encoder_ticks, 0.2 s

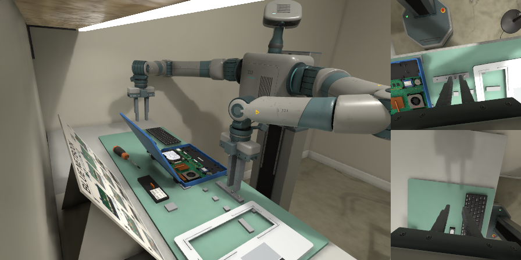R joints 81 64 -78 110 -93 94 -42, 547 -389 103, 0 0 -100, -100 2 0, 38. L joints 90 54 -100 126 84 -82 73, 481 257 51, 0 0 -100, 0 100 0, 20. Torso joints 674. Base. Camera 955 700 462, -54 -77 -34, -83 55 6
2964,2772,1155,3304,989,3120,1567,38,3069,2661,910,3484,3000,1118,2874,20,674,0,0,2048

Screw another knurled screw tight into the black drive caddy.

2964,2772,1155,3304,989,3120,1566,38,3068,2659,910,3483,2999,1118,2877,20,674,0,0,2048
